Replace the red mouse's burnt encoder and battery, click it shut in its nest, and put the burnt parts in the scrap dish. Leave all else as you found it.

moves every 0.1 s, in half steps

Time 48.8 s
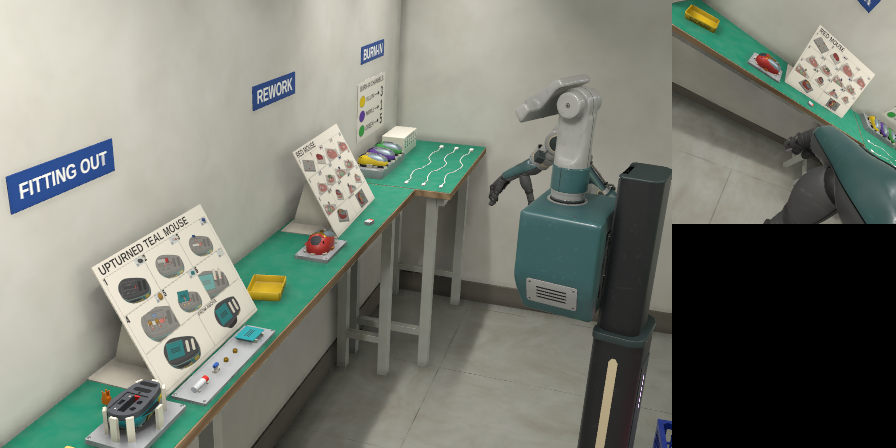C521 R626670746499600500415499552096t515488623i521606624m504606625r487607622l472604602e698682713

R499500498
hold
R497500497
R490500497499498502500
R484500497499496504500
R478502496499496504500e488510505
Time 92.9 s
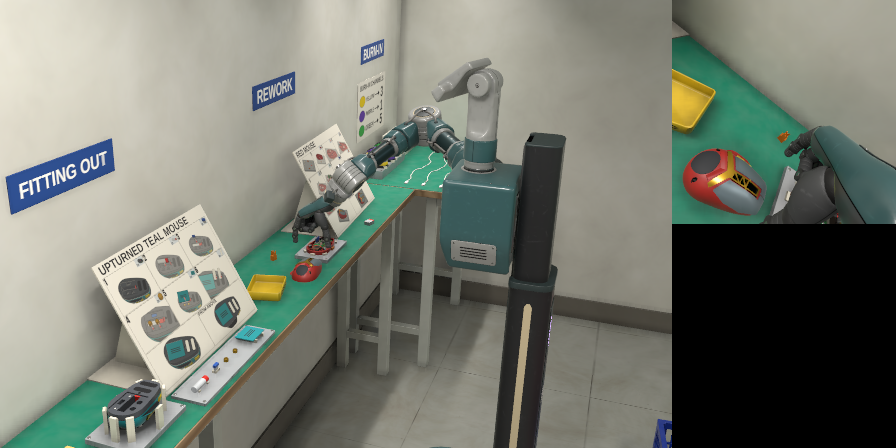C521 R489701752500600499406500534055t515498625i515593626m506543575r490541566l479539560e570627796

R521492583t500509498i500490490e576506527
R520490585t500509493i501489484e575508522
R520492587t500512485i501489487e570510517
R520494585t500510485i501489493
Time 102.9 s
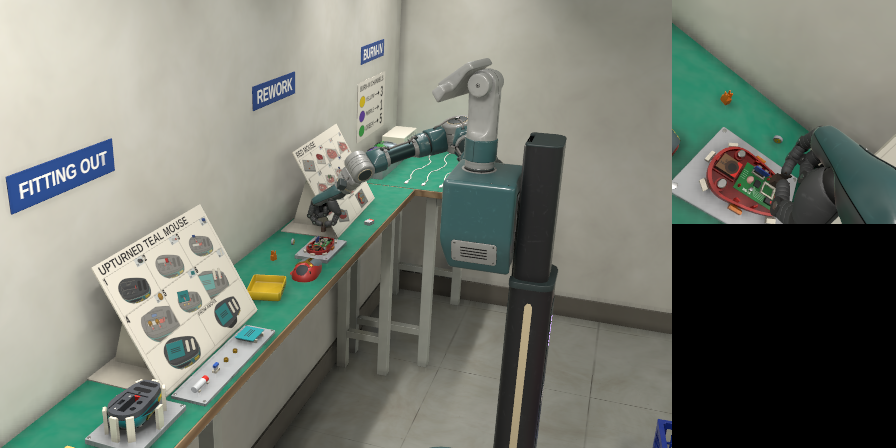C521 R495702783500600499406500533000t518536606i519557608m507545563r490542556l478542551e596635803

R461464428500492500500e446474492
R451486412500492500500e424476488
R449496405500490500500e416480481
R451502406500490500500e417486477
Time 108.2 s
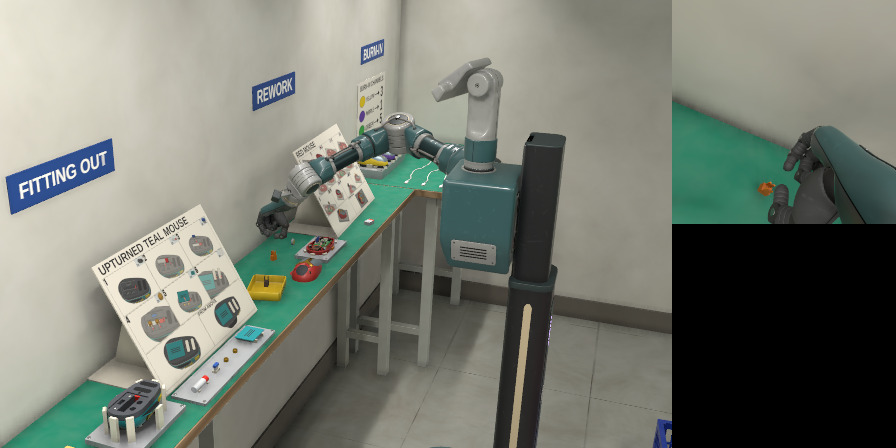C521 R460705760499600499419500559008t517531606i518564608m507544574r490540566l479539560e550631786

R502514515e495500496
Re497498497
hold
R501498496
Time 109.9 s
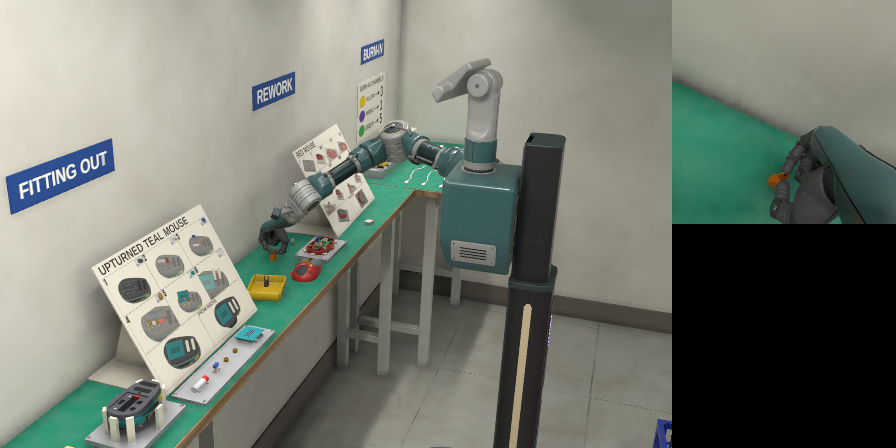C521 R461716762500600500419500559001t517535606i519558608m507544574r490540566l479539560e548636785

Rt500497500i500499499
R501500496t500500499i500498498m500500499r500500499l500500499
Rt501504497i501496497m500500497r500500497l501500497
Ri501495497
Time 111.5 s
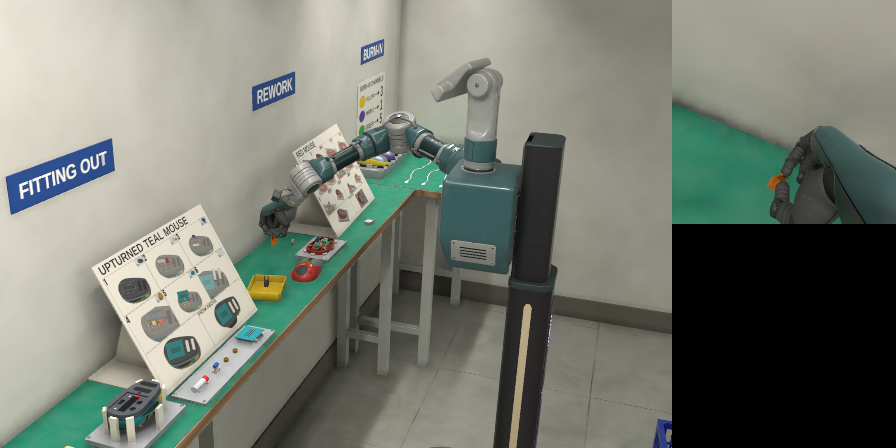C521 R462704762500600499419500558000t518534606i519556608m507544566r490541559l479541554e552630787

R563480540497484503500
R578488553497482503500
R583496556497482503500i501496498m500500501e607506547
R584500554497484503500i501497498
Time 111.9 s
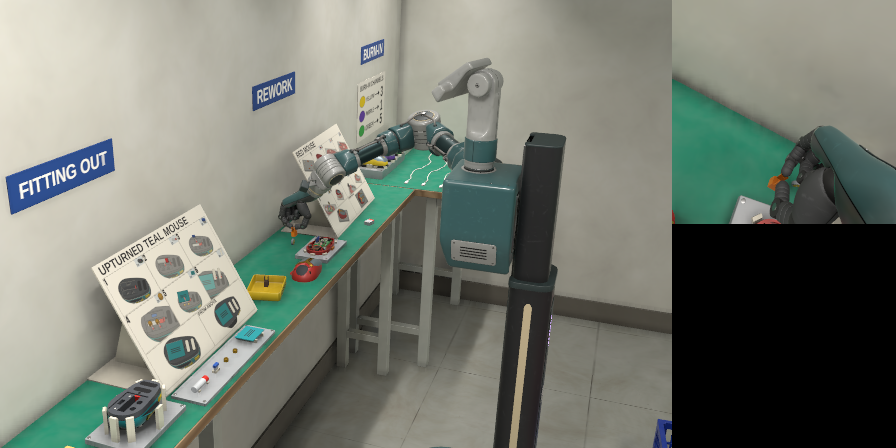C521 R477701773497600497412499548000t518534606i519556608m507544566r490541559l479541554e573630798

R584502554495484503500
R586506555496482501500
R572516546498486501500
R548532529498490501500
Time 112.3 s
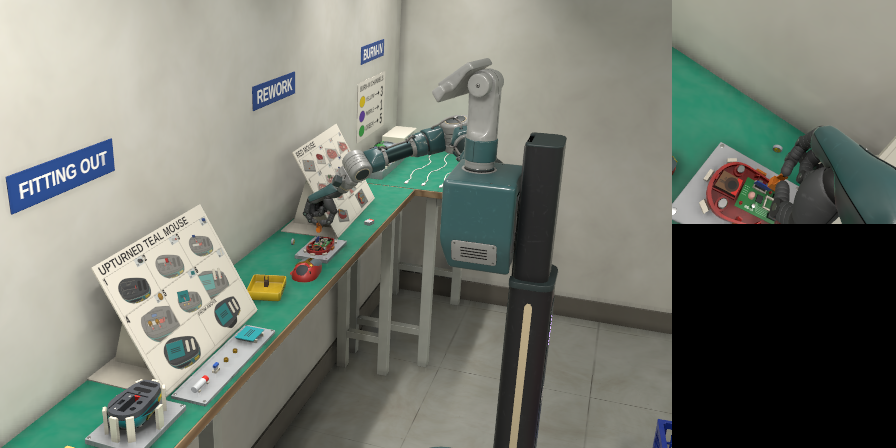C521 R494703784495600493407498537000t518534606i519556608m507544567r490541559l479541554e596636803

R523534513
R510518503
hold
hold
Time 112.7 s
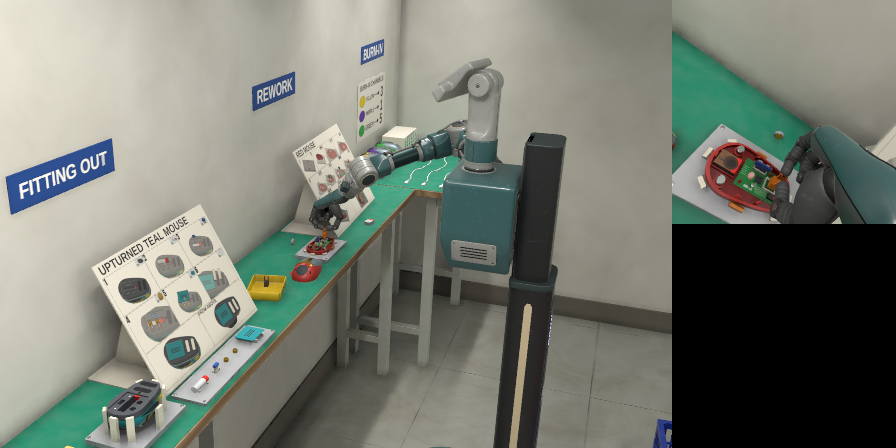C521 R497707786495600493406498535001t518534606i519556608m507544567r490541559l479541554e600638803

R501498498
hold
hold
R499498498t499501500
hold
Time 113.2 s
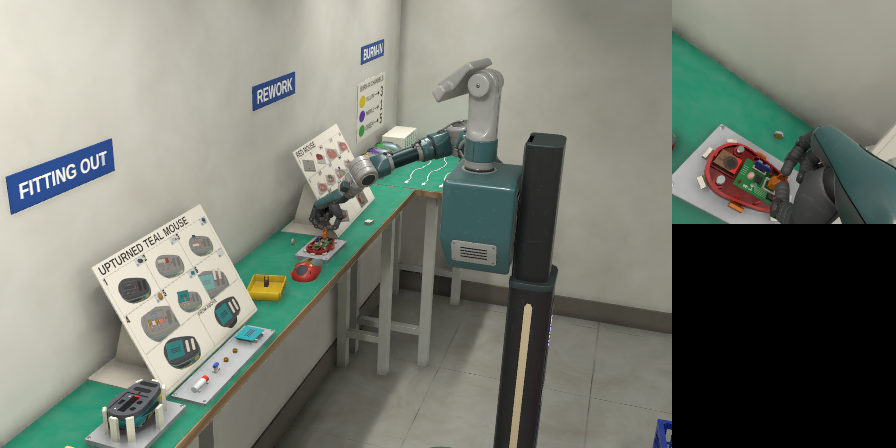C521 R497707786495600493407498535001t518534606i519556608m507544567r490541559l479541554e599638803

hold
Rt500502499i500496498
hold
R501500498
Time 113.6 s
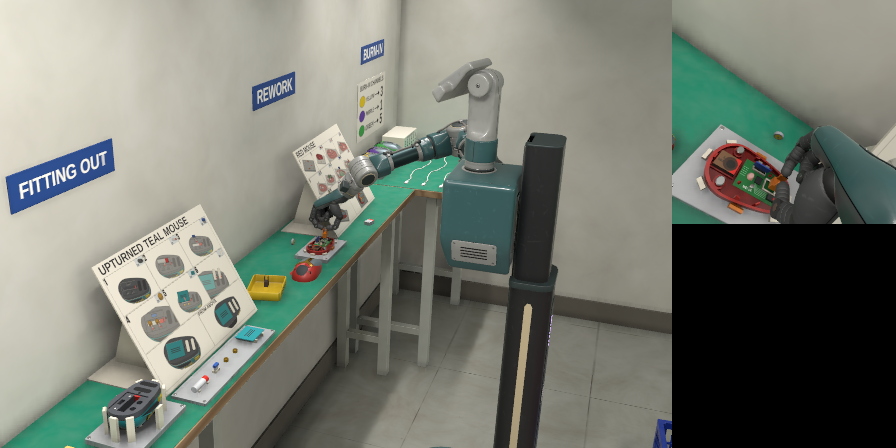C521 R497707786495600493407498535001t517534606i519556608m507544567r490541559l479541554e599638803

R500502500498500501500
R500504500495500503500
R502506501493500504500
R502506499493500504500
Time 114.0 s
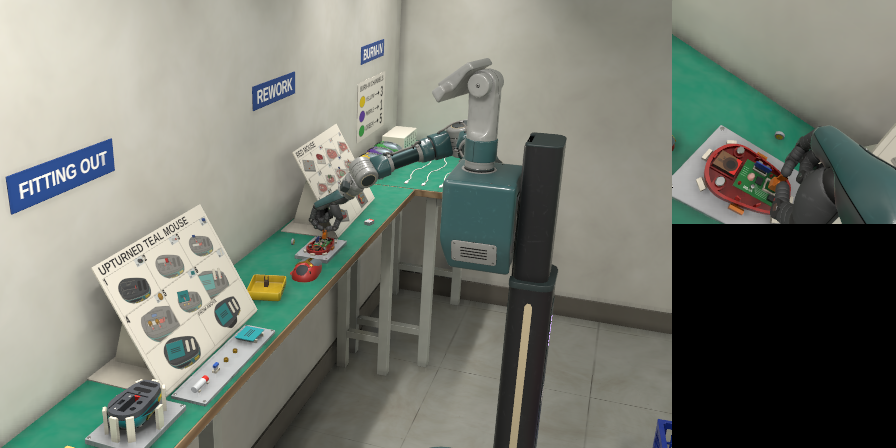C521 R497708786494599489406498535001t517534606i519556608m507544567r490541559l479541554e600638803

R501510498495502503500
R501512498498500501500
Re500494500
R502506499t500503499
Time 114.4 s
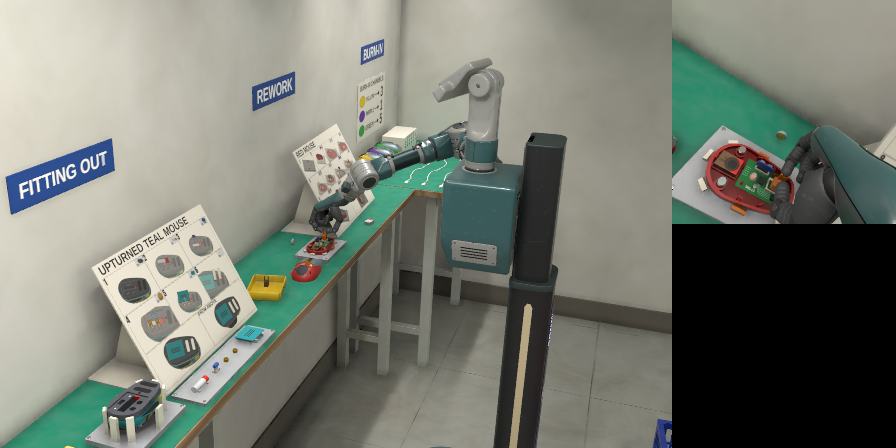C521 R496710786492599487407497535001t518534606i519556608m507544567r490541559l479541554e600638803

Rt500504499i501495498m500500499r500501499
Rt500505498i501494497m500501498r500501498l500500499
Rt500504499i501496498m500500498
Rt500501499i500499499m500500501r500499500
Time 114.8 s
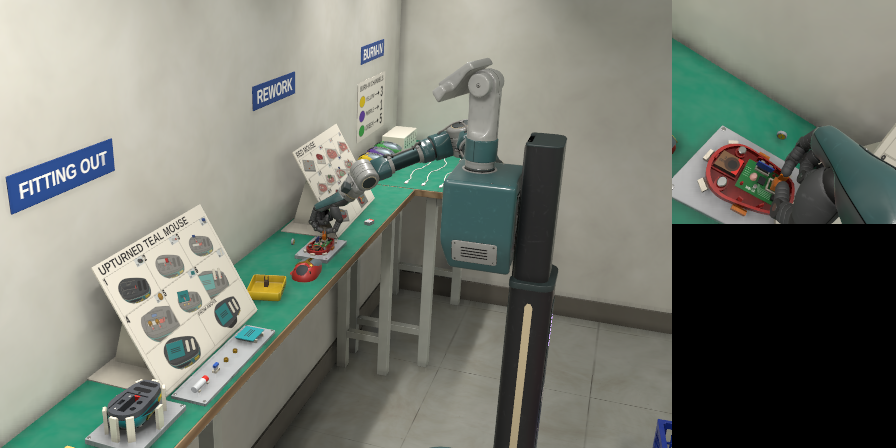C521 R496710786492599486407497535001t518534606i519556608m507544565r490542558l478541553e600638803

Rt500499500i500501500r500499501l500500501
Rt500498500i500502500
R502504499t500497500i500502500r500500501
Rt500497500i500502500
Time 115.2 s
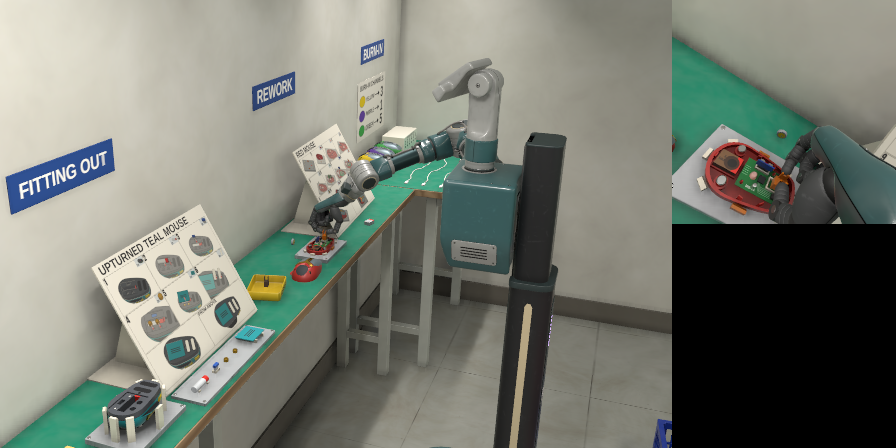C521 R496711787493599486407498536004t518532606i519558608m507544567r490541559l478541554e600638803

Rt500497500i499504500
Rt500499500i499505500m500499504r500500502l500500502
Rt500501500m500499505r500499505
R501492496505500497500m499500505l501498503
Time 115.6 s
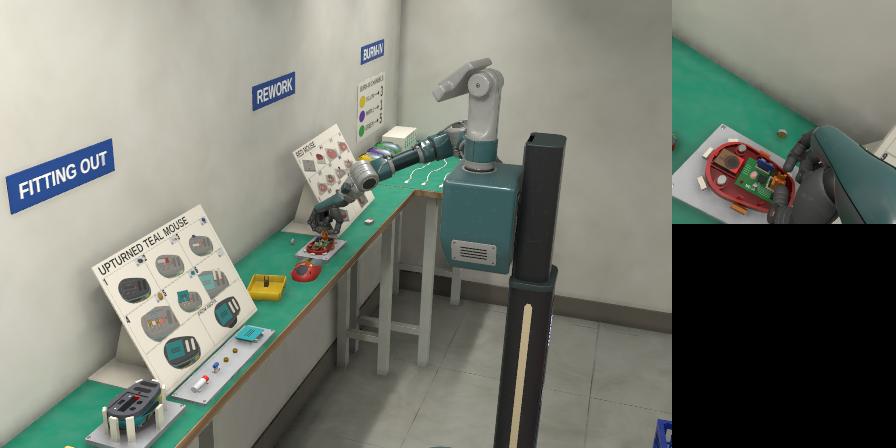C521 R497711786493599486407498536008t518530606i518563608m507543570r490541561l478541555e600638803

R501486496509500497500m499500504r500499504l501498503
R501486496512500495500l501499503
R501490496512500493500l500500502
R503494497511498493500
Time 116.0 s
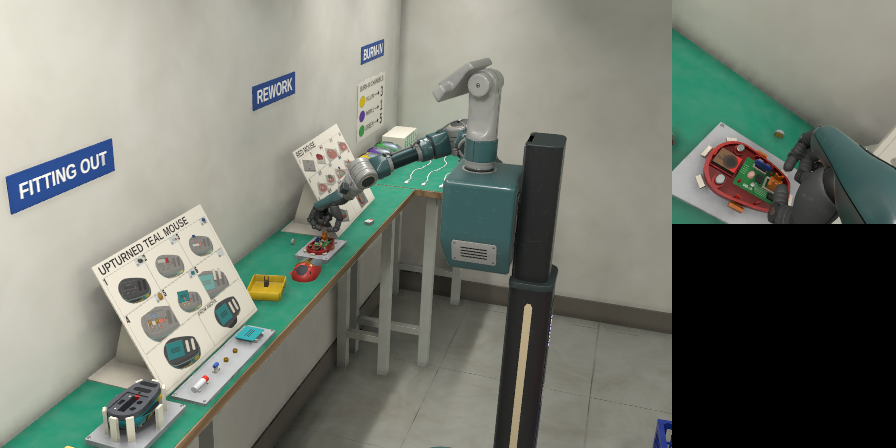C521 R497708786496600494406499535007t518531606i518563608m506543574r490540565l479539559e598637803

R504496495510498495500r500500501l500500501
R503498497507500496500
hold
R501498498
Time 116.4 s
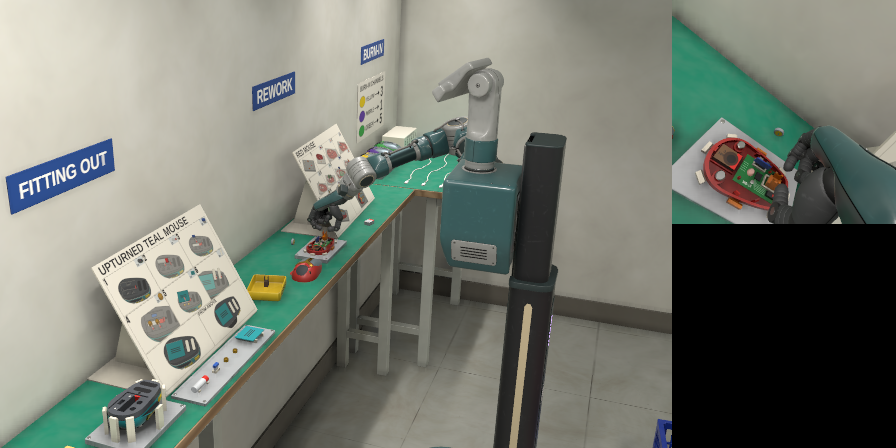C521 R497708786500600499406500535007t518531606i518564608m506543574r490540566l479539560e597636803

hold
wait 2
R503500497
R504500495
hold
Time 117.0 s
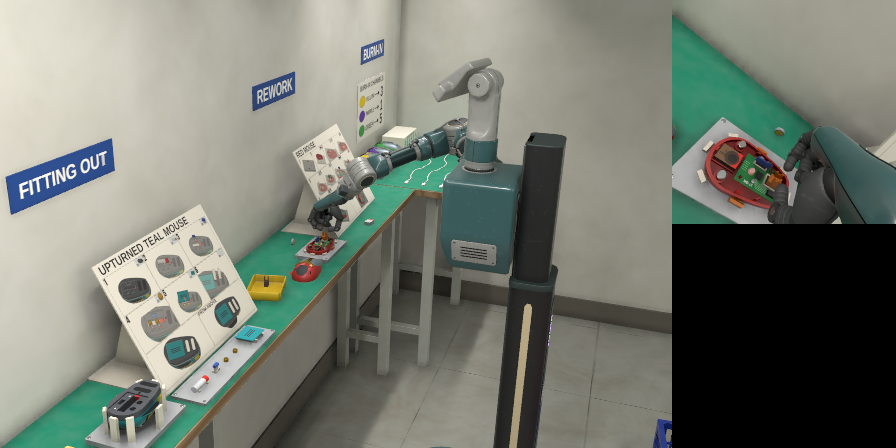C521 R498708786500600499406500535007t518531606i518564608m506543574r490540566l479539560e597636803

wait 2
Rt500505500i501495500
hold
Ri501495500
Ri500496500
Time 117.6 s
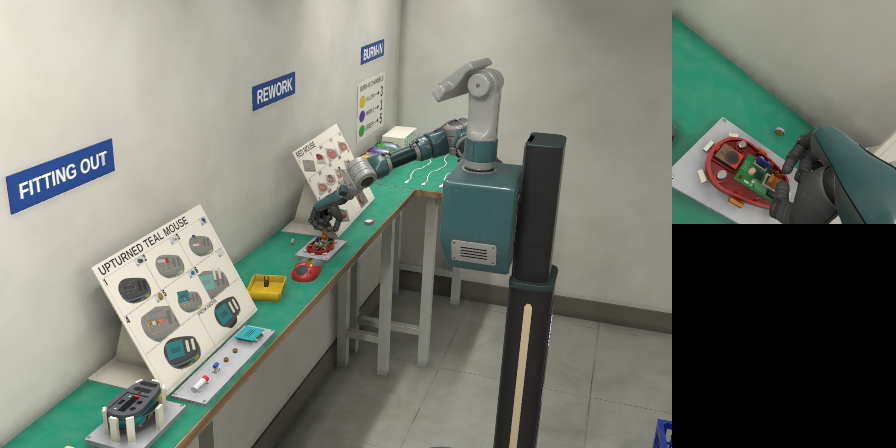C521 R498708786500600499406500535001t518535606i519559608m506543574r490540566l479539560e597636803

hold
Rt500501500
Rt500499499i500498499
Rt500503498i501494497m500500498r500501498l500500498
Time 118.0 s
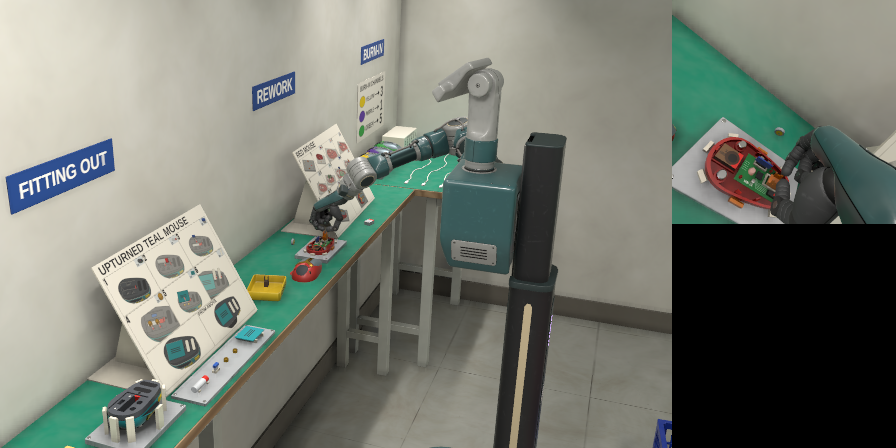C521 R498708786500600499406500535000t518536606i519556608m506543574r490540566l479539560e597636803

R501500498500498500500t500499500i500499500m500501500r500501500l501500500
R499506498t500503499i500497499m500501500r500500499l500500499
R499510498t500500501i500503501m500501502r500500501l500500501
R501512498m500500501
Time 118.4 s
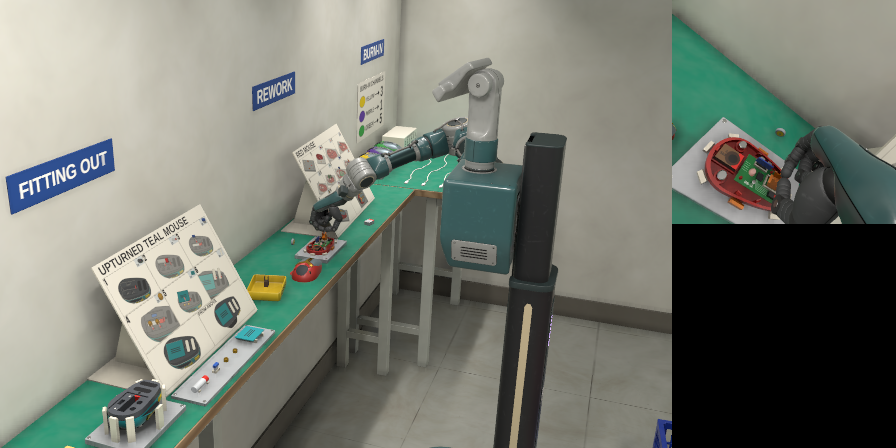C521 R497709786499600499406500534000t518538605i519553606m506544573r490540565l479539559e596636803

R502514499i499504503
R502518499t500499502i499504503
R503520497t500499501i499501502
Rt500502500i500499501m500500498r500500498l500500498
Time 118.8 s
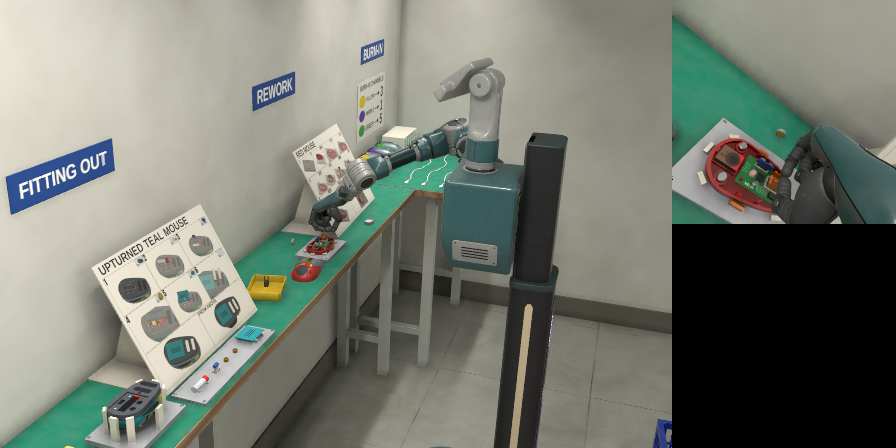C521 R497709786498600499406499534000t518539604i519554605m506543574r490540566l479539560e596637803

R504520499t500505499i500497500m500500497r500500497
Rt501505499i501496500m500500497l501500497
Ri500497500m500500497r500500497
Rm500500497r500500497l501501498
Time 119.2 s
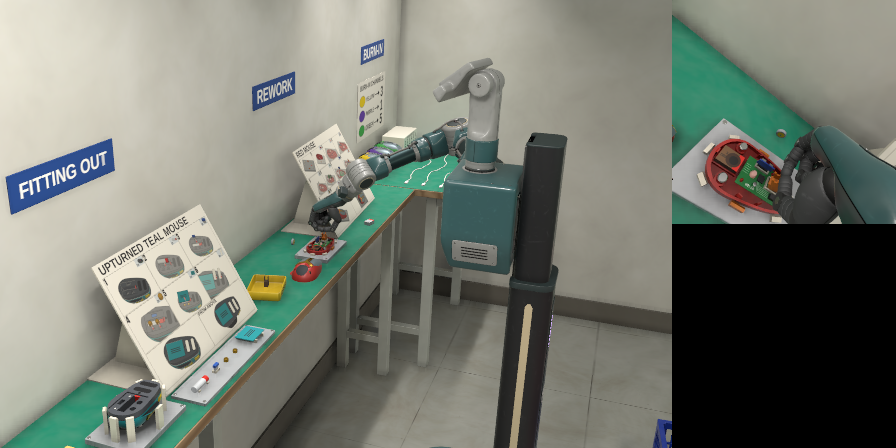C521 R496709786498600499406499534000t518541603i520552604m506544570r491540563l479539557e596637803

R507510498t501502500i500498501m500500497l500500498
R506496500i500499501m500500497r499500497l500500498
R504490499m500500497l500500498
Rt500501500i500500501m500500497r500501497l500501498
